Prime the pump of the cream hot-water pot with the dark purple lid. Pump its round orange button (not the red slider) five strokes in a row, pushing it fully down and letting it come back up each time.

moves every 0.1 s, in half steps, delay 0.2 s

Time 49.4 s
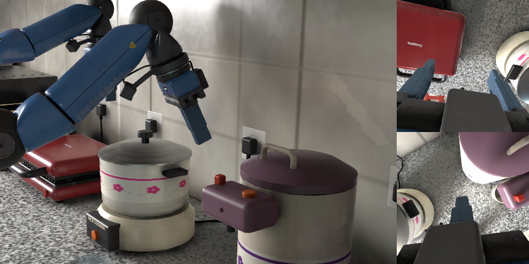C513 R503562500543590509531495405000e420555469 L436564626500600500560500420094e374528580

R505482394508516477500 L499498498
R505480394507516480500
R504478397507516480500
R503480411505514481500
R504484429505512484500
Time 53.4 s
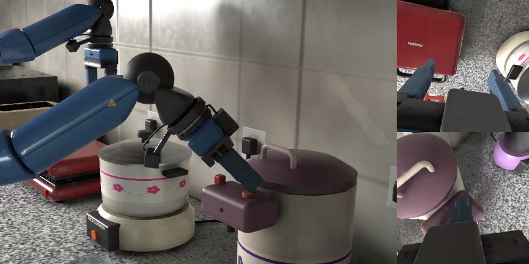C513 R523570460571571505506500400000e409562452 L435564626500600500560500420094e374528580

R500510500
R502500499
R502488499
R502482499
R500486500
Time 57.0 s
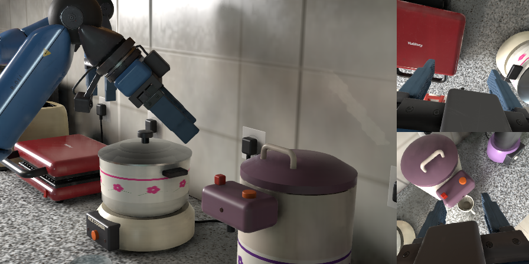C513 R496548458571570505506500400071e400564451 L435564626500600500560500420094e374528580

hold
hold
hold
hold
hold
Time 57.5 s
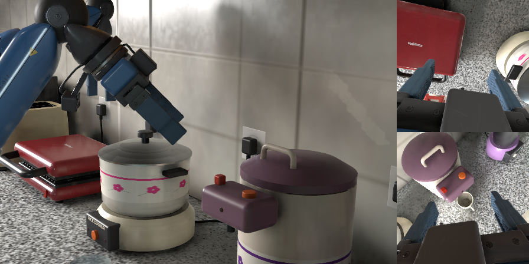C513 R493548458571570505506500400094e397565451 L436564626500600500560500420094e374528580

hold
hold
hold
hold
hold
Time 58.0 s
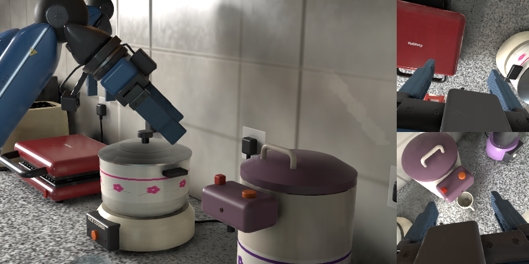C513 R493547458571570505506500400094e397565451 L436564626500600500560500420094e374528580

hold
hold
hold
hold
hold
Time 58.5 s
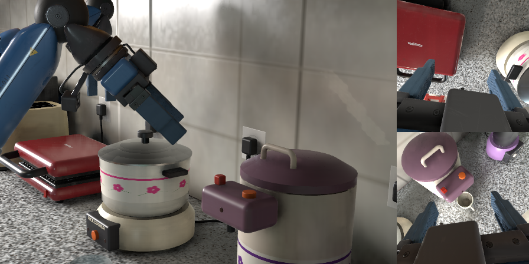C513 R493547458571570505506500400094e397565451 L436564626500600500560500420094e374528580

done
